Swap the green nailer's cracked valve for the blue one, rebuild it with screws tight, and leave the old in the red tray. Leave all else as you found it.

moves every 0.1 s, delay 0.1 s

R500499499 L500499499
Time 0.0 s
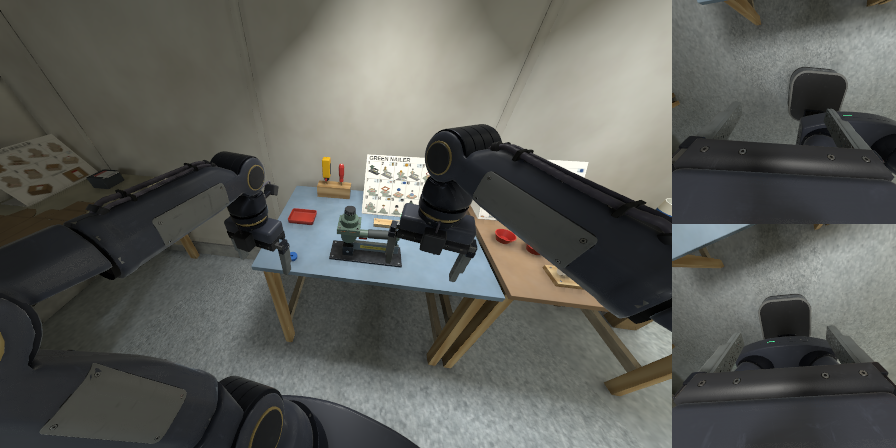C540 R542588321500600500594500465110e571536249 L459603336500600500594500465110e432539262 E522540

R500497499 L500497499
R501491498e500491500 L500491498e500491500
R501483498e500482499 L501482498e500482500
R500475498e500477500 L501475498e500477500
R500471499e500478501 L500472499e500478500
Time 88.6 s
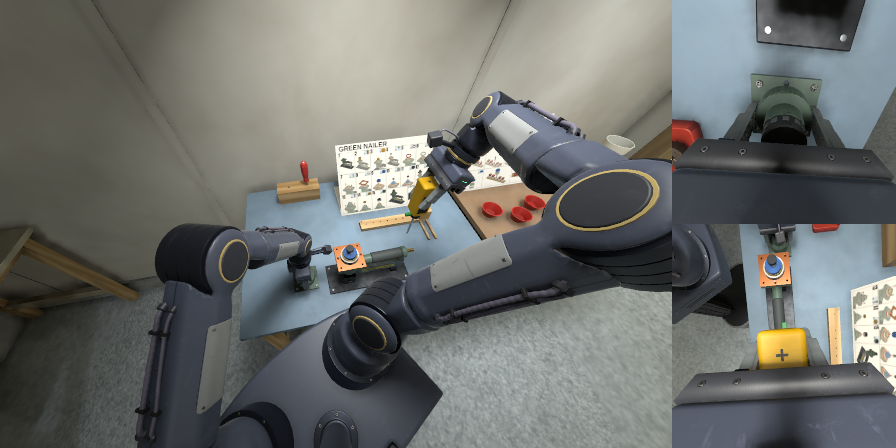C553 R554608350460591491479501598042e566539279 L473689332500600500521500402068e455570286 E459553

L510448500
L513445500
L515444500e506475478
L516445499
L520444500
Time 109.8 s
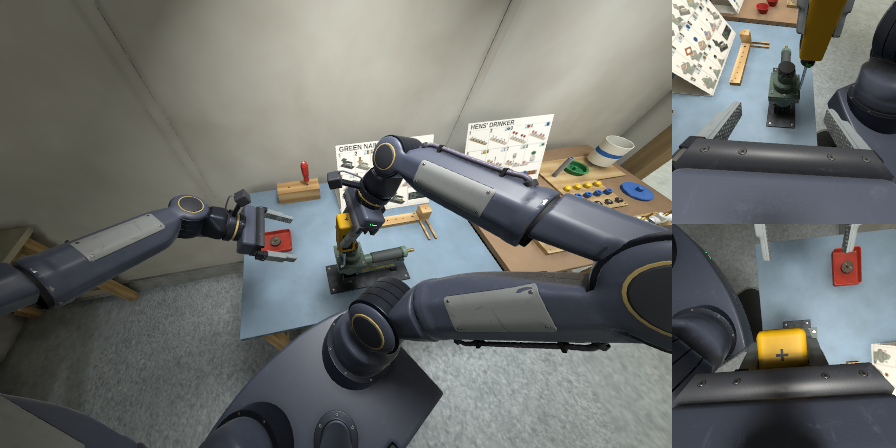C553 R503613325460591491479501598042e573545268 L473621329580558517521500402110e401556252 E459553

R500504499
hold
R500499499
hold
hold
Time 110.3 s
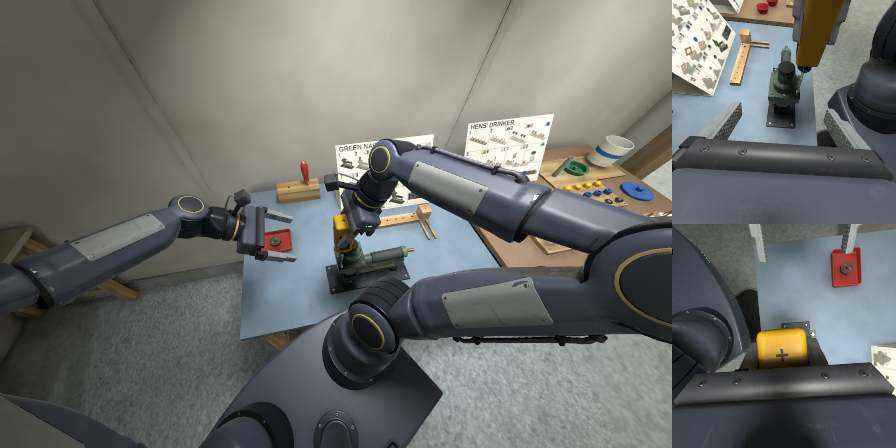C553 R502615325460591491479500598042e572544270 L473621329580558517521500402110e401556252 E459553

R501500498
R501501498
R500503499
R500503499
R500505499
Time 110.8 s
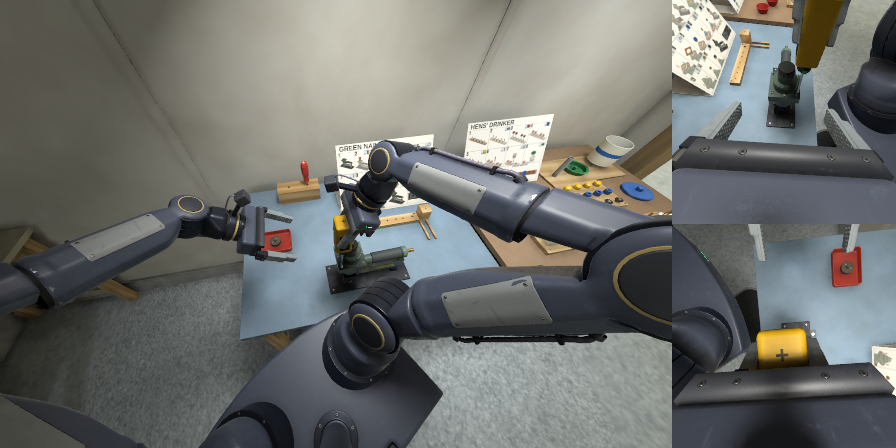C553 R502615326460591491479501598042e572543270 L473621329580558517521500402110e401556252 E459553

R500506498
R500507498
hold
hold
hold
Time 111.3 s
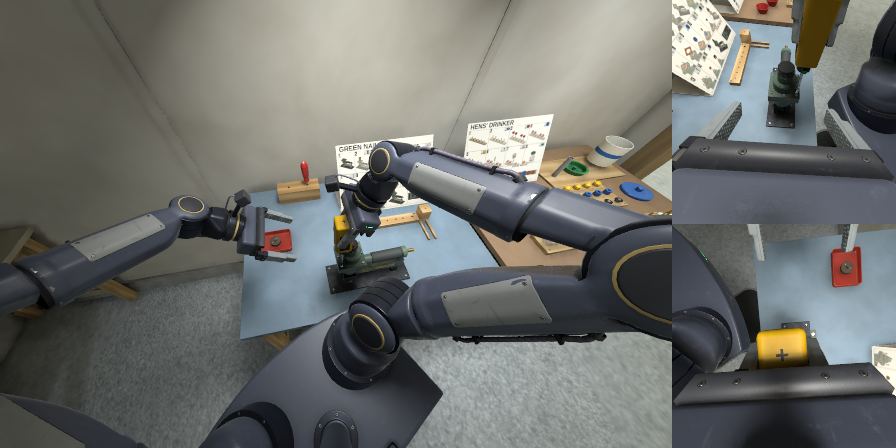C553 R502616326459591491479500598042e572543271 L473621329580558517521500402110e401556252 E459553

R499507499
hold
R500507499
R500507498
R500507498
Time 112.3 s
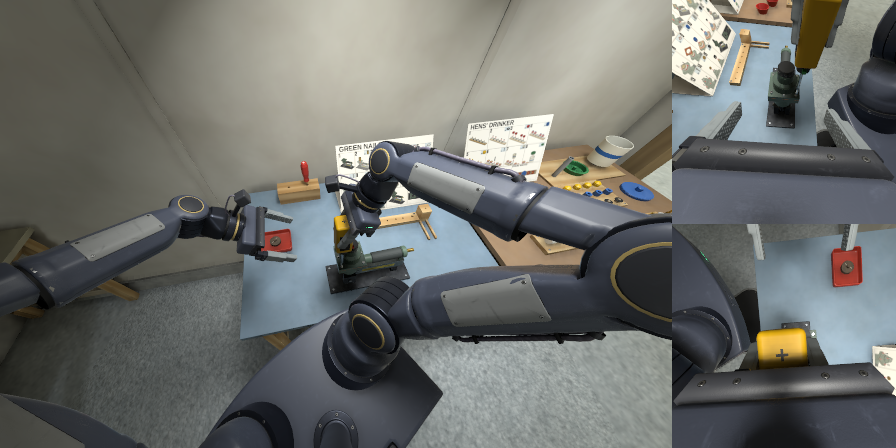C553 R503616326459591490479501598042e572543271 L473621329580558517521500402110e401556252 E459553

hold
R499508498
hold
hold
hold
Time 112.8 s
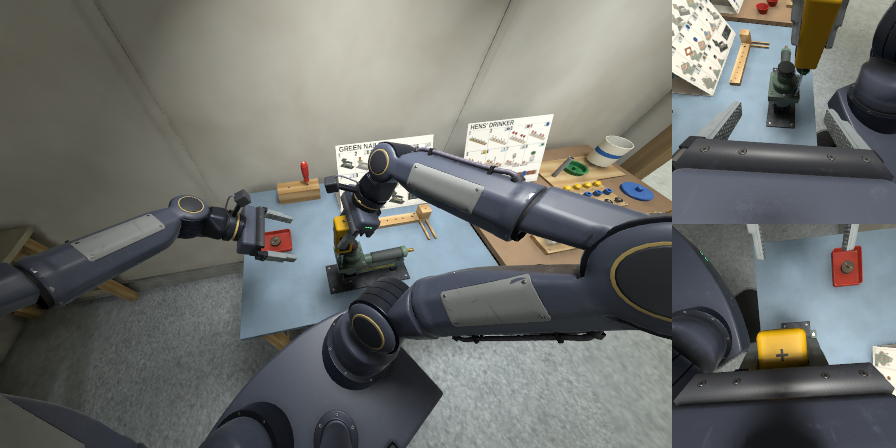C553 R502616326459591491479501598042e572543271 L473621329580558517521500402110e401556252 E459553

hold
hold
hold
hold
hold
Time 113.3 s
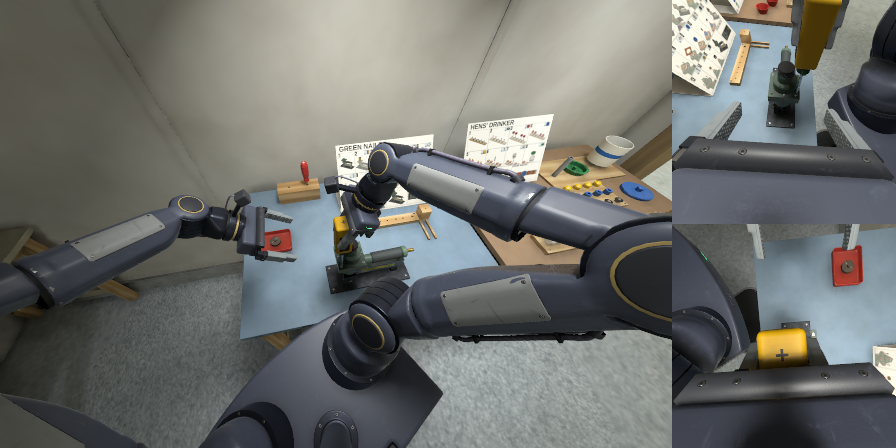C553 R502617326460591491479501598042e572543271 L473621329580558517521500402110e401556252 E459553

R500506499
hold
hold
hold
hold
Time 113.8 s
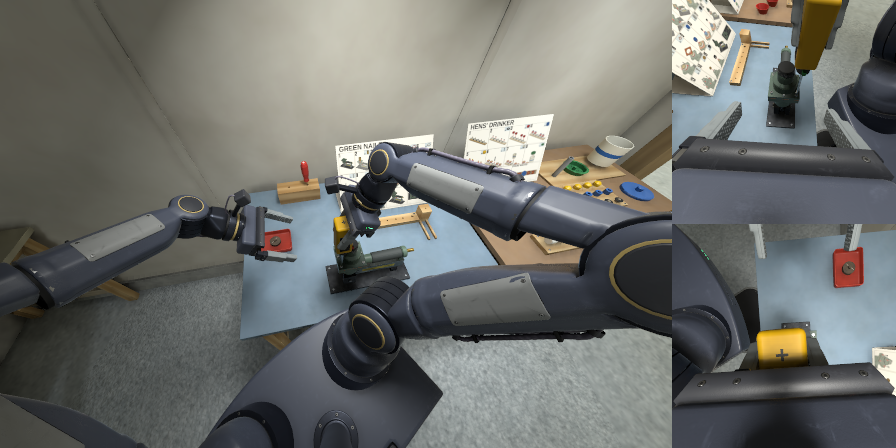C553 R502617326459591490477500597042e572543271 L473621329580558517521500402110e401556252 E459553

hold
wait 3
R500503499500500500500
R500501498500497500500
R500497498501496500500
R500493498501496500500
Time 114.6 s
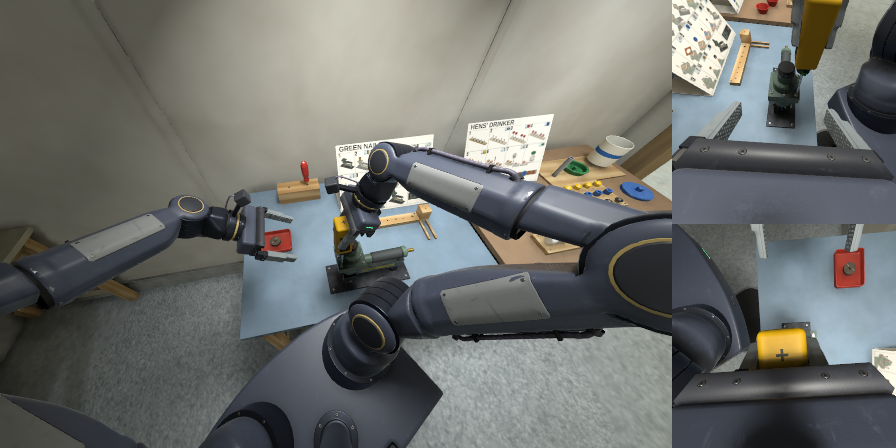C553 R502617326460591489475501597042e572543272 L473621329580558517521500402110e401556252 E459553

R499487499
R498485500
R492489507500502500500
R486493514500504500500
R486497524500505500500
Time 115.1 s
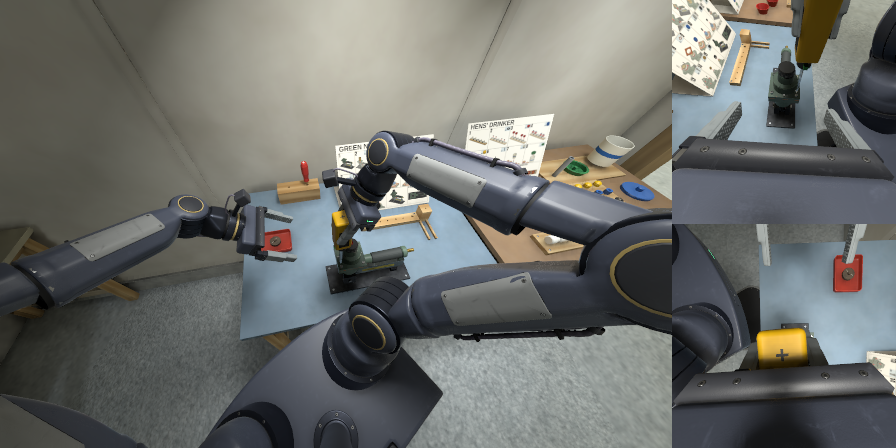C553 R500612328460591489473500596042e570542275 L473621329580558517521500402110e401555252 E459553

R491500531500504500500
R500502529500503500500
R507503523
R507505513
R503506505
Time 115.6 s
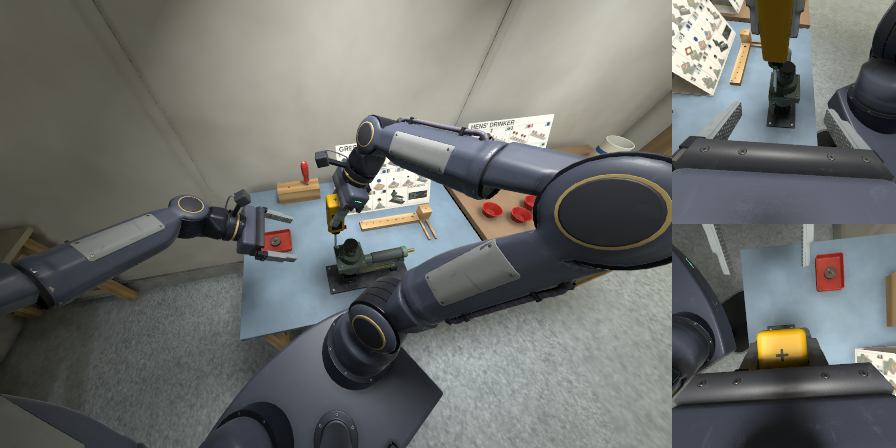C553 R498613341460591491479501598042e562537283 L473621329580558517521500402110e401555251 E459553

R501504499
hold
hold
hold
R500500499
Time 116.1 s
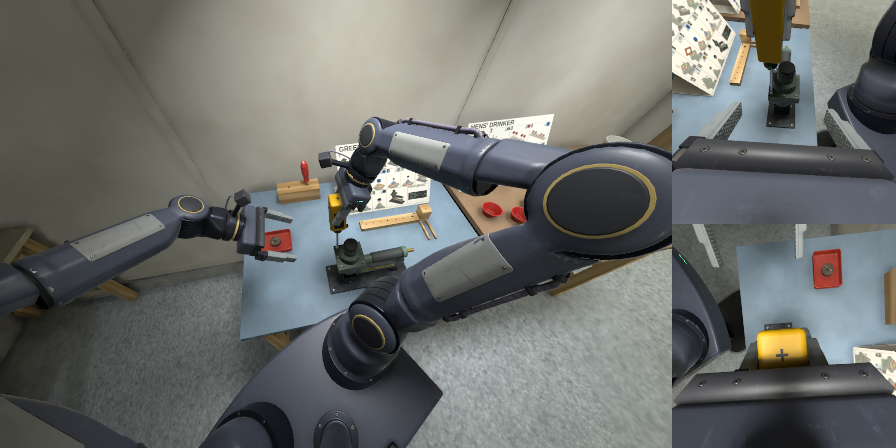C553 R499615342460591491479500598042e562537284 L473621329580558517521500402110e401555251 E459553

R499501499
R499503498
R500503498
R500504498
R500506498
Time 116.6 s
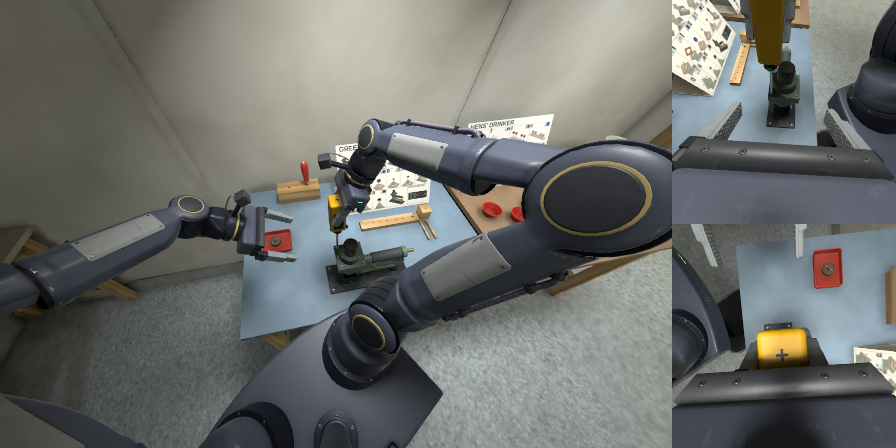C553 R499616342460591491479500598042e561537285 L473621329580558517521500402110e401556252 E459553

hold
R500507499
hold
hold
hold
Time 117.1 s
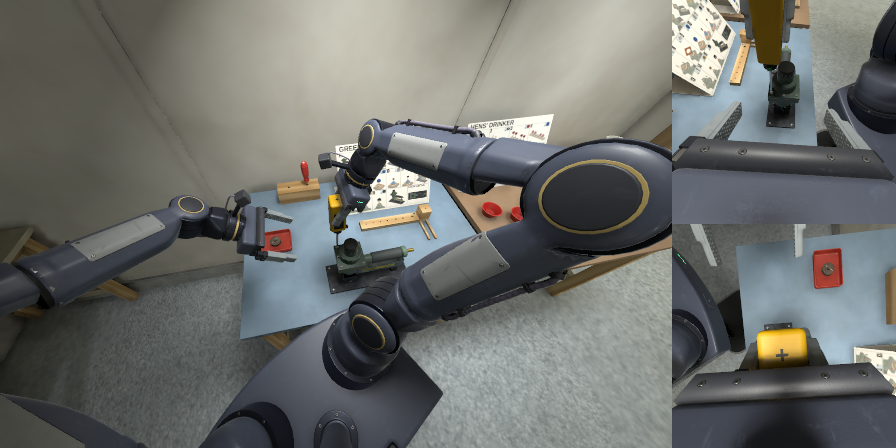C553 R499616343460591491479501598042e561537285 L473621329580558517521500402110e401556252 E459553

R499507498
hold
R500507498
R500507498
hold
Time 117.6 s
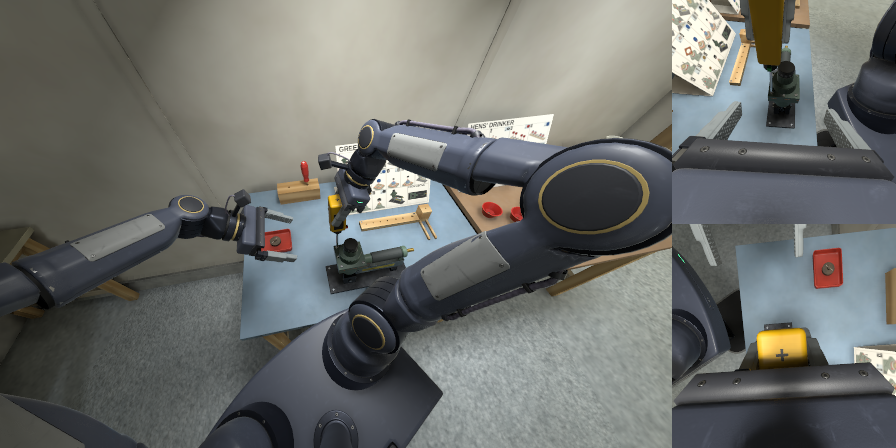C553 R499616342460591491479500598042e561537285 L473621329580558517521500402110e401556252 E459553

hold
R499507498
hold
R500507498
R500507499
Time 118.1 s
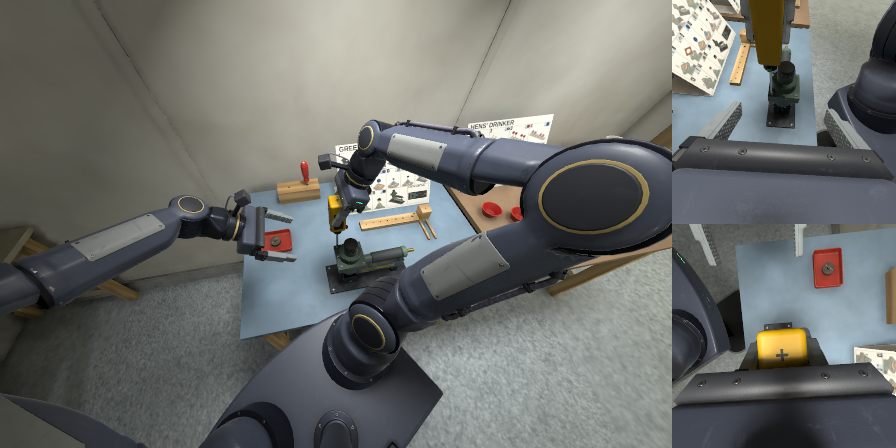C553 R499616342460591491479500598042e561537285 L473621329580558517521500402110e401556252 E459553

hold
R499508498
hold
hold
hold
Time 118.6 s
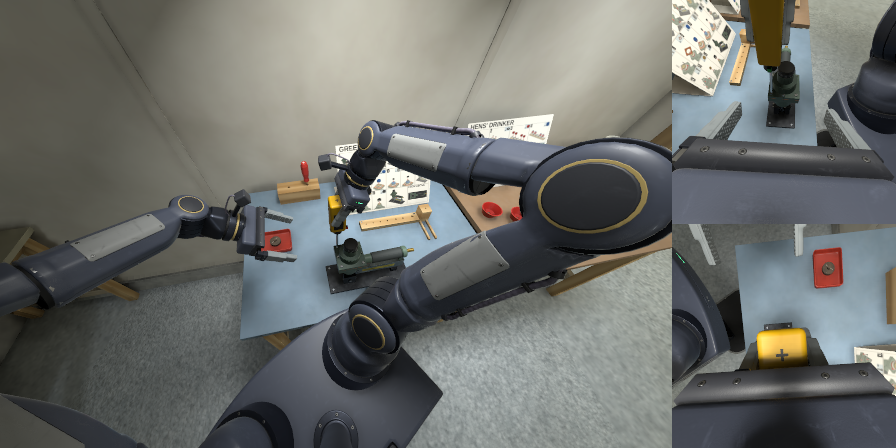C553 R499616342460591491479500598042e561537285 L473621329580558517521500402110e401556252 E459553

hold
hold
hold
hold
hold
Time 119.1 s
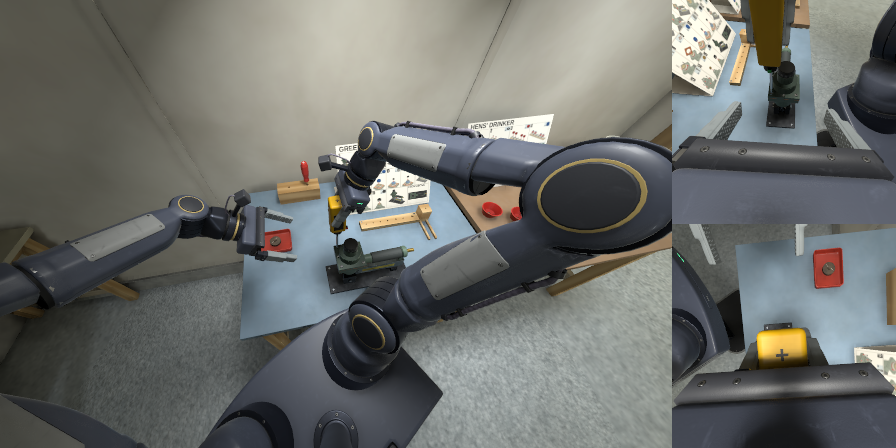C553 R499617342460591490478500597042e561537285 L473621329580558517521500402110e401556252 E459553

hold
hold
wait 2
R500506499
hold
hold
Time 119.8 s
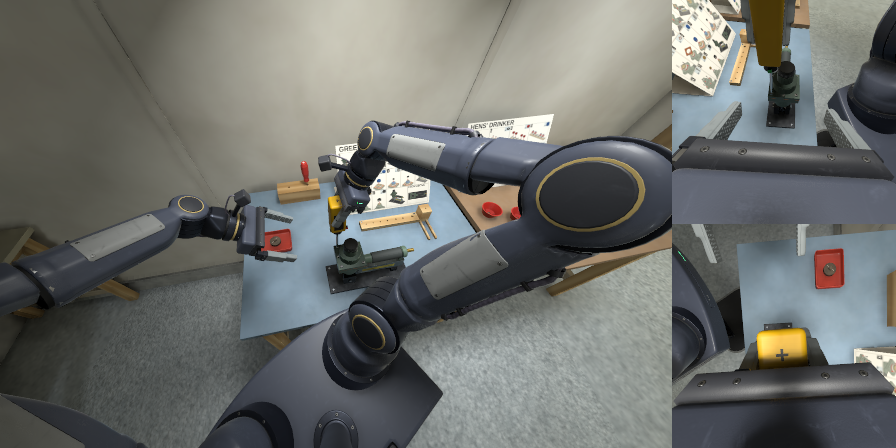C553 R499617342460591490477500597042e561537286 L473621329580558517521500402110e401556252 E459553

hold
R500503498500499500500
R500500498500496500500
R500495498500495500500
R499490498
R498483500
R496478505501503500500
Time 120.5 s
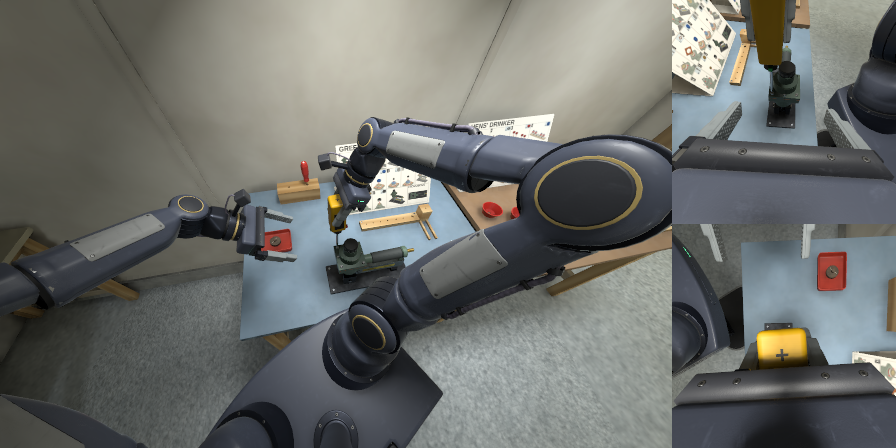C553 R499615342460591488472501596042e561537285 L473621329580558517521500402110e401555251 E459553

R490479517500509500500
R484484529500515500500
R479494536500519500500
R477502539501520501500
R477508540501520501500
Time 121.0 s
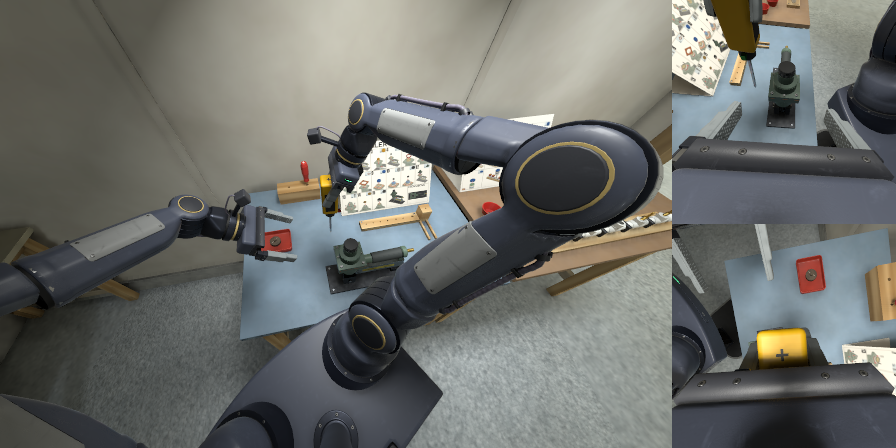C553 R491608355459591497495501600042e553534293 L473621329580558517521500402110e401555251 E459553

R478511541501519500500
R477513542500520500500
R477513541500520500500
R478513541501520500500
R479512539501520500500
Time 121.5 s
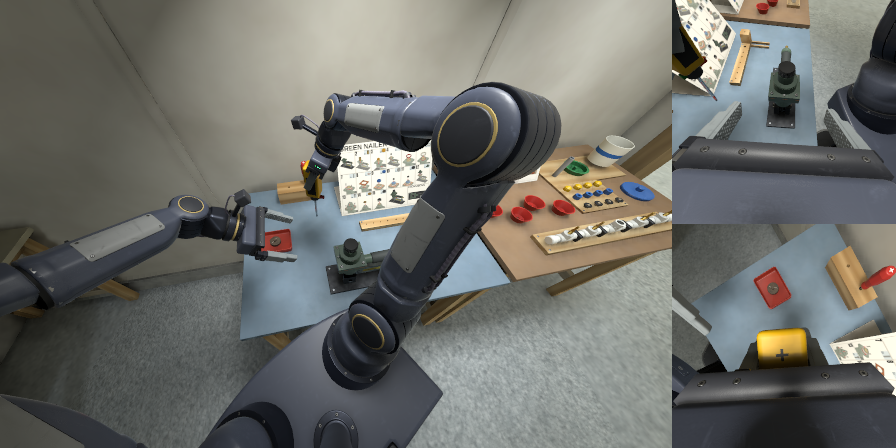C553 R479614375460591510526501597042e541534305 L473621329580558517521500402110e401555251 E459553

R479512540501520500500
R479512540501520500500
R478512540501520500500
R479512540501520500500
R479512541501520500500
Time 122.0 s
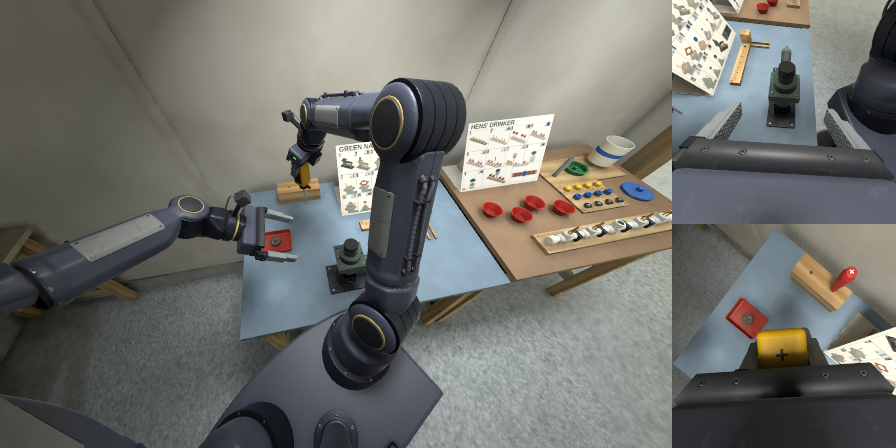C553 R468621396466591523558501582042e524538319 L474621328580558517521500402110e401555251 E459553

R478513540501520500500
R478513540501520500500
R479512539501520500500
R480512539501520501500
R480512538501520501500
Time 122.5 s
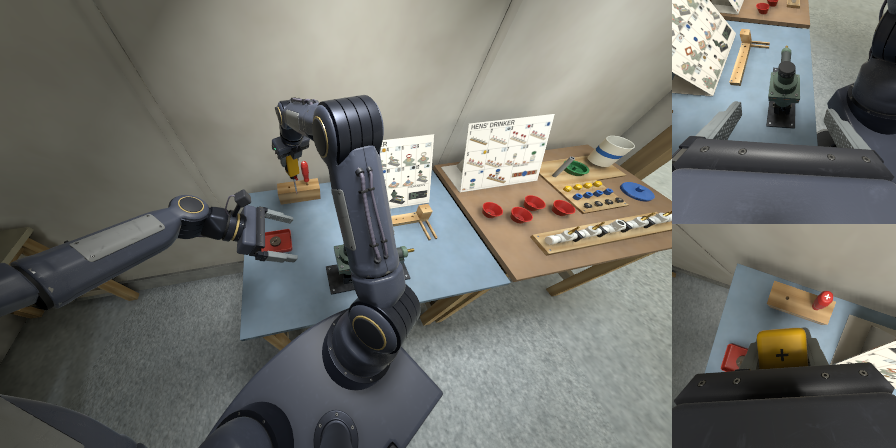C553 R456629417477591534583500556042e503549331 L474621328580558517521500402110e401555251 E459553

R481513539501520500500
R481513537501518500500
R485512527501514500500
R490509518501510500500
R496503508501505500500
